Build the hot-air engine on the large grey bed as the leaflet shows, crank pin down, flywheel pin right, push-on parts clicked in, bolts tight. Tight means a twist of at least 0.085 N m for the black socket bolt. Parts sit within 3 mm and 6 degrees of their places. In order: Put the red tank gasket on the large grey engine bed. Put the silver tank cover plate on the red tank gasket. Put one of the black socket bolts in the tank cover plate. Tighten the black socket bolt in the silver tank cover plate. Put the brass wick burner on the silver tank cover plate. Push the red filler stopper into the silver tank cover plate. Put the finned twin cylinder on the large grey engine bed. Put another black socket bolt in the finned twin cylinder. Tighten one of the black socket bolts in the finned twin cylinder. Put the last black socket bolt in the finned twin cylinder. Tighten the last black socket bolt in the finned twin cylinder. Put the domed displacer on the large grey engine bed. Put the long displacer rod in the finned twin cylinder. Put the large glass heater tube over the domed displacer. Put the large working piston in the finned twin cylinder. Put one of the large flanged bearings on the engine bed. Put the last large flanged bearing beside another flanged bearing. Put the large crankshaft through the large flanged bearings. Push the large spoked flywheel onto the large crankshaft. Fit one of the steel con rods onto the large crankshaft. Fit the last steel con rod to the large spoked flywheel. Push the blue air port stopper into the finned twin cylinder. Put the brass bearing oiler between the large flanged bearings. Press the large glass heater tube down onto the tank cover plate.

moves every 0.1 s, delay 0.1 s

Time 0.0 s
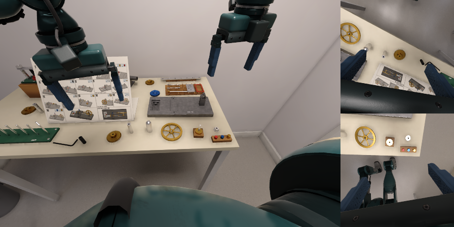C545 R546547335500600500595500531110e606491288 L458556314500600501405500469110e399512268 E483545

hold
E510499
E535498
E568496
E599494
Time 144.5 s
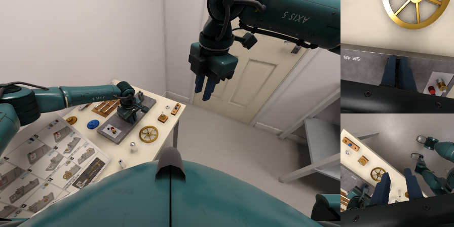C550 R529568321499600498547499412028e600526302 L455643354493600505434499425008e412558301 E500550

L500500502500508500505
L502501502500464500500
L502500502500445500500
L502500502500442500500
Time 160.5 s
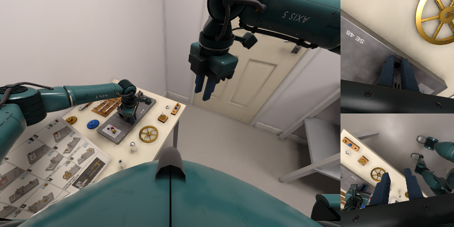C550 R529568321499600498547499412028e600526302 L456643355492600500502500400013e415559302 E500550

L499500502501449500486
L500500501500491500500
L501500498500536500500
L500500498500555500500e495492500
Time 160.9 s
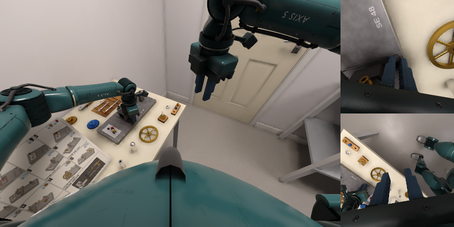C550 R529568321499600498547499412028e600526302 L456643355492600497538501408008e416561302 E500550

L500500498499558500500
L499500498499559500500
L498500498500559500500
L498500499500559500500
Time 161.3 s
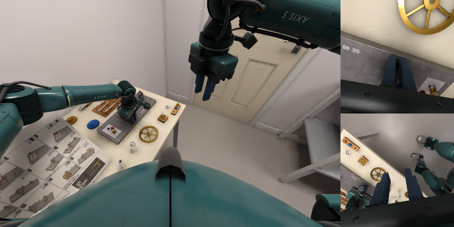C550 R529568321499600498547499412028e600526302 L456643354492600504452500412008e414558302 E500550

L498500500499551500510
L500500502500509500505
L502500502500464500500
L502500502500445500500
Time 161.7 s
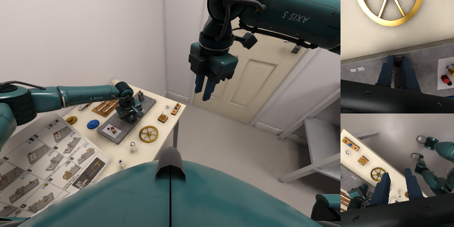C550 R529568321499600498547499412028e600526302 L455643354494600506423499436013e411557300 E500550

L502500502501441500500
L501500503501441500500
L500500503501442500500e507501503
L499500503500442500500
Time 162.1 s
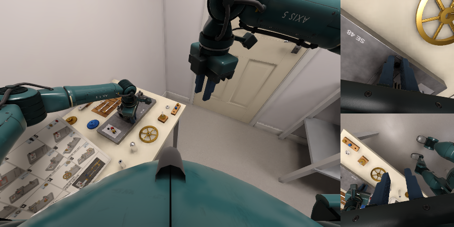C550 R529568321499600498547499412028e600526302 L456643355492600500503500400013e415559302 E500550

L499500502500450500487
L500501500500492500500
L501500499500536500500
L501500498500555500500
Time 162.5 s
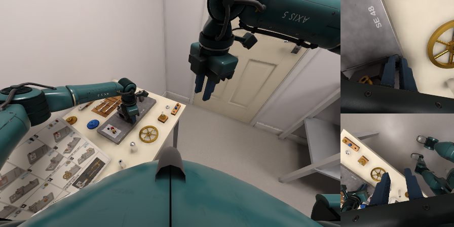C550 R529568321499600498547499412028e600526302 L456643355492600497538500407009e417560302 E500550

L500500498500558500500
L499500498500559499500
L499500498499555499500
L499500500500534500500
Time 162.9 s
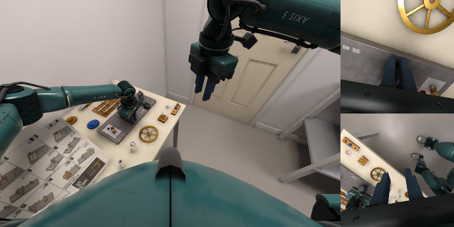C550 R529568321499600498547499412028e600526302 L456643354493600504453500412009e413558301 E500550

L500500501
L500500501500502500500
hold
hold
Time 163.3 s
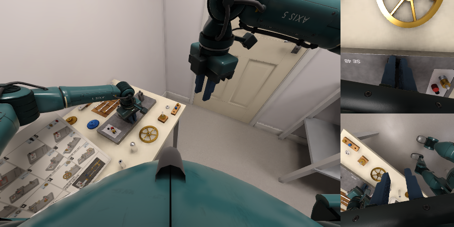C550 R529568321499600498547499412028e600526302 L455643354493600505436499423009e412558301 E500550

L499500501500524500500
L499500500500541500510
L500500501500508500505
L501500502500465500500
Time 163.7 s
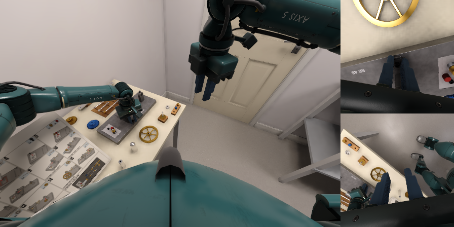C550 R529568321499600498547499412028e600526302 L455643354495600506415499447017e411557300 E500550

L502500502500446500500
L502500502501441500500e509503504
L501500503501441501500
L500500503501442500500
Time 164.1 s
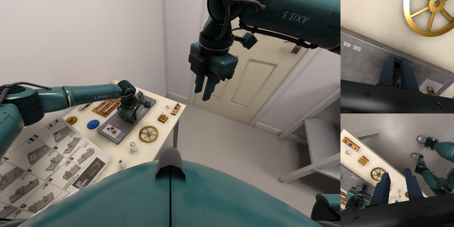C550 R529568321499600498547499412028e600526302 L456643355492600502480500402014e414559301 E500550

L500501502501442500500
L499500502500450500486
L500499501500492500500
L500500499500535500500
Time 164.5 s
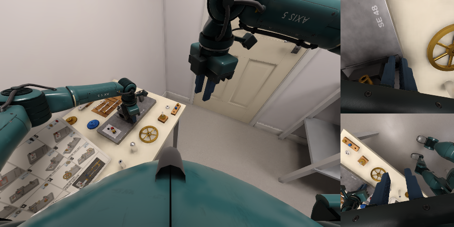C550 R529568321499600498547499412028e600526302 L456643355493600496551500414009e417561302 E500550

L500500498500555500500
L499500498500559500500
L499500498500558500500
L498500498499559500500
